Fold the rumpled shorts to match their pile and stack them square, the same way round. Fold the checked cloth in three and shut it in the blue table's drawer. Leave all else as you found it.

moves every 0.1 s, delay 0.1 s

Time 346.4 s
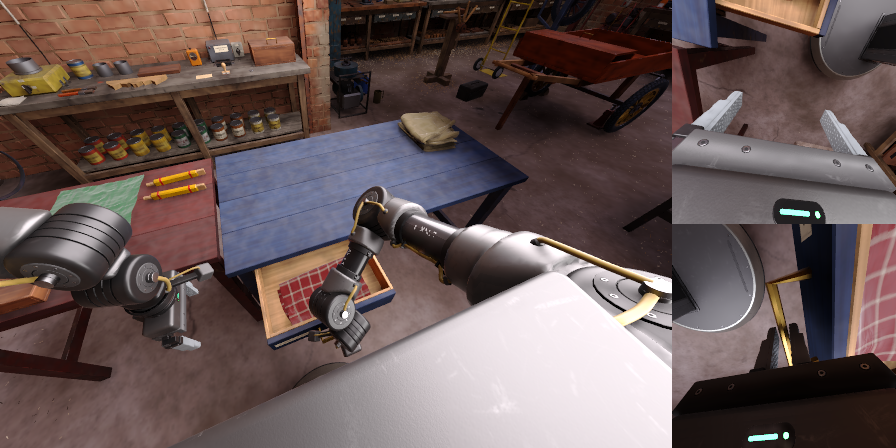C551 R506691291494598517464482591012e527596334 L422631286498600505537505407110e371534273

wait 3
R501499499500499500500
hold
hold
R499499503501499500500
R497499508
R493499516502499501500
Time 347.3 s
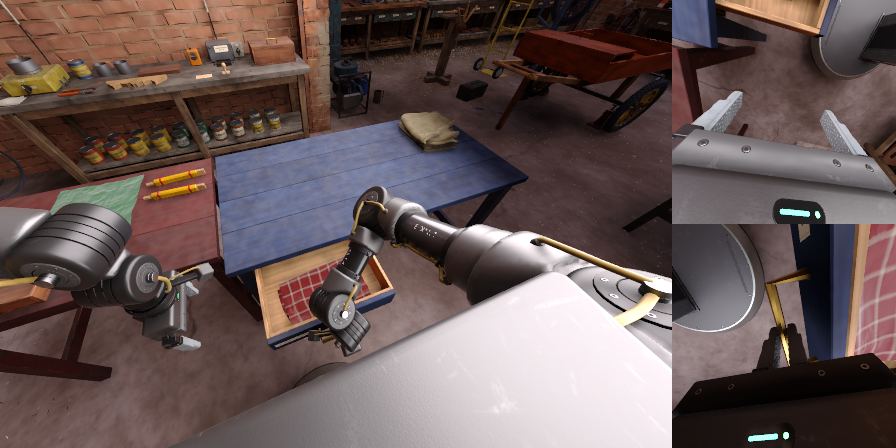C551 R506691292494598517464482591012e527596335 L422631286498600505537505407110e370534274

R490499524503499501500e512496507
R488499529504499501500e518500507
R487500531504499502500e516497507
R487500531504499502500 L500500500
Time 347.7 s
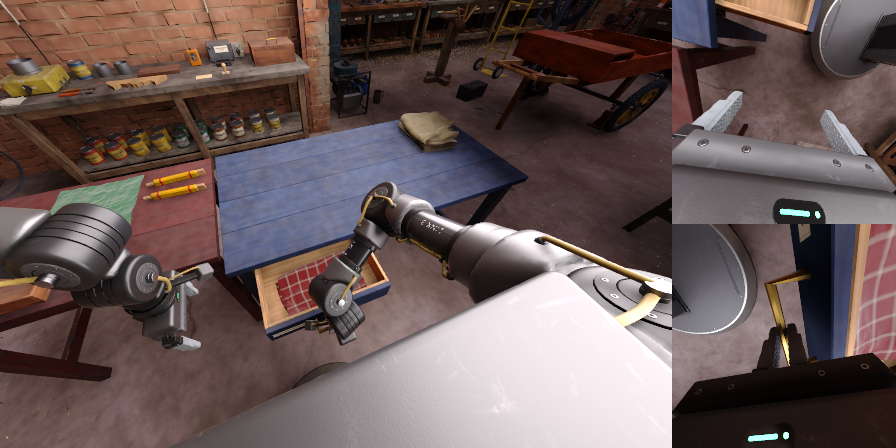C551 R501691303492598520464478591012e533595337 L422631286498600505537505407110e370534274

R487500531504499502500
R487499532504499502500
R486499532505499502500
R486499532505499502500
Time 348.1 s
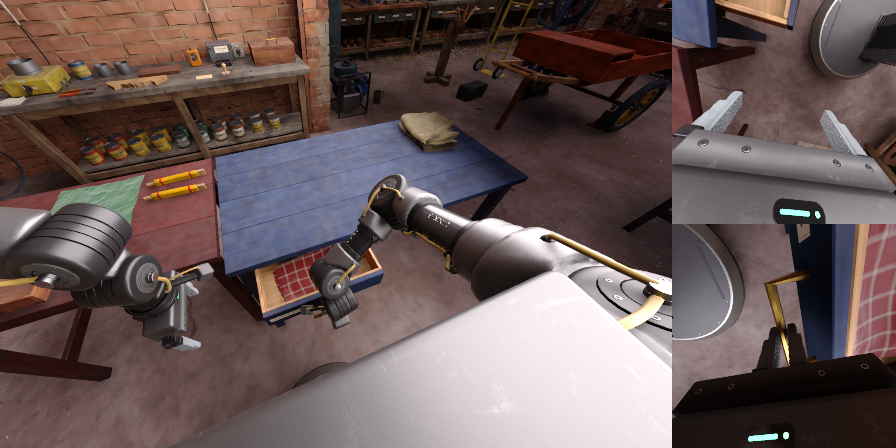C551 R497691314491597525464474590012e536592340 L422631286498600505537505407110e370534274

R486499531505499502500e502491505
R486499531505499502500e501490505
R486499531505499502500e501492504
R486499531504499502500e501492504
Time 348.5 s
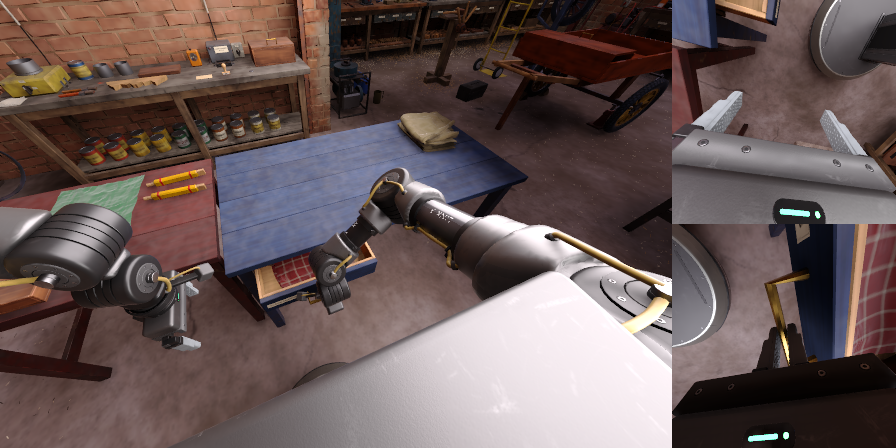C551 R492691325489595529465469588012e537589342 L422631286498600505537505407110e370534274

R486499532504499502500e501492504
R486499531e500492503
R486499530e500492503
R486499530e499493503
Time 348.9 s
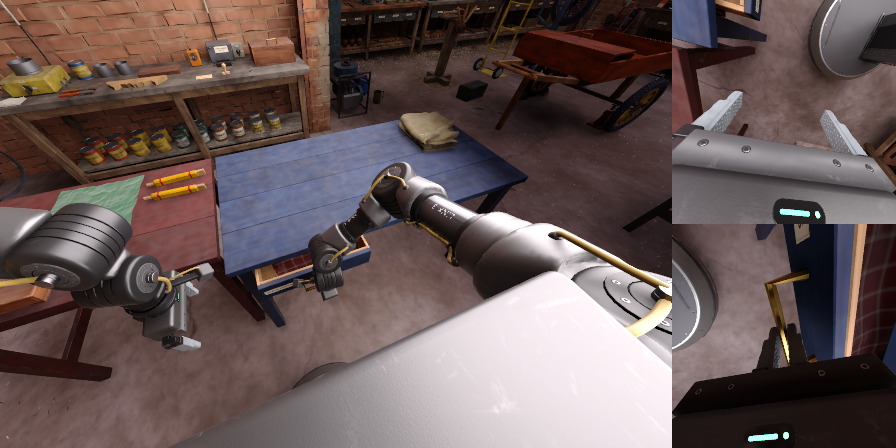C551 R488691335488594531465467588012e537586343 L422631286498600505537505407110e370535274

R486499530e498494502
R486499528e497494502
R487499525e496495501
R489499520e497496501
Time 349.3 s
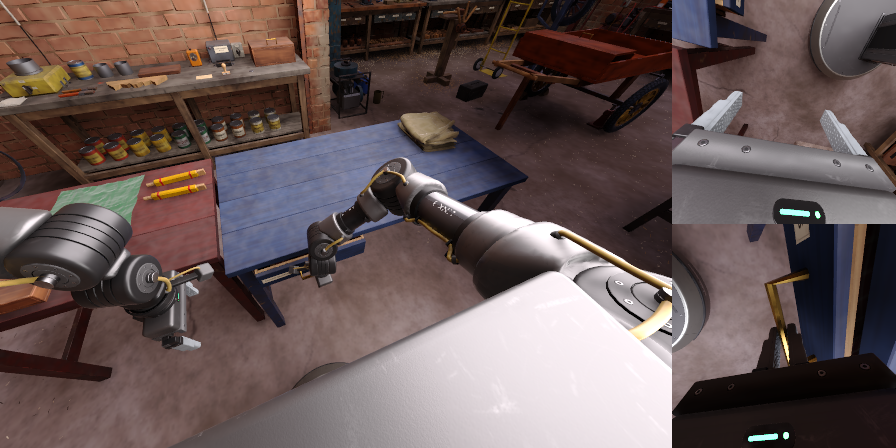C551 R484691346488594531465467588012e536584343 L422630286498600505537505407110e370534274

R491499515
R494499509
R495499505
hold
